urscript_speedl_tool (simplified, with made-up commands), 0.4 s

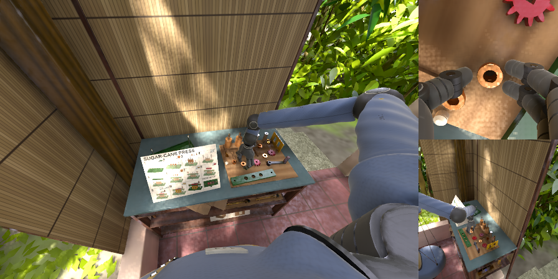R 239 831 571, 1 100 1, 55 0 -83, 40, tips 0 -32 177, 15 31 178, -15 31 178. Base. Head -13 46. Camera 872, 0 72 69, 100 0 0

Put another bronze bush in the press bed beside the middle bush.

speedl(in_tool([0.001, 0.001, 0.006, 0.00, 0.00, 0.00]), a=5)
rq_move(198)
set_thumb([0.000, 0.013, 0.000])
set_index([0.000, -0.010, 0.000])
set_middle([0.000, -0.014, -0.001])
set_base([0.000, 0.000, 0.000])
set_head([0.00, 0.00])
